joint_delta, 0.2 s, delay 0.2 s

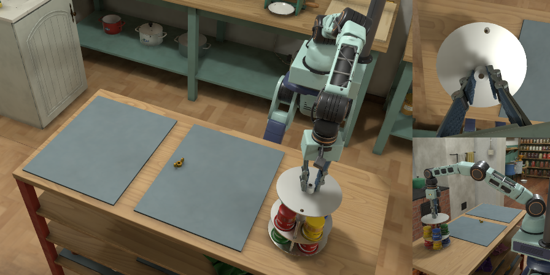R joints -19 55 -22 49 18 79 -21, 677 116 1038, 0 0 -100, 39 -92 -1, 25. Torso joints 398. Base. Camera 1590 157 1999, -68 -28 -68, -40 92 3

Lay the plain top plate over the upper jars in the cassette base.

R501502501509500489497486 B500500500
